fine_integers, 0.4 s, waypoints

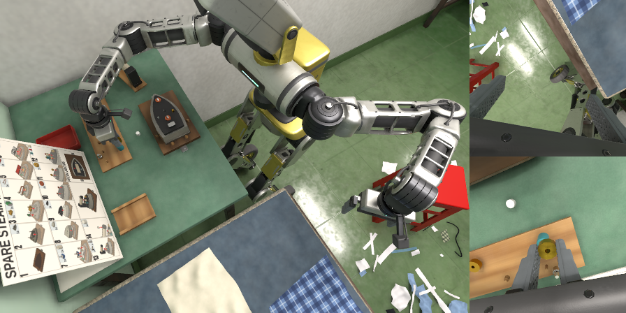R 524 -204 80, 1 0 -100, 25 97 0, 23. L 90 479 147, 0 0 -100, 57 -82 0, 110. Base. Camera 463 395 863, -25 -35 -90, -79 61 -1
52419,-20411,7983,3875,31078,-42,2281,8959,47895,14664,29949,9437,-39,11000,0,0,0

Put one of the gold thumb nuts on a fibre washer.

38810,-24204,11829,1095,31425,-51,35,8960,47905,14664,29953,9437,-32,11000,-2,3,0
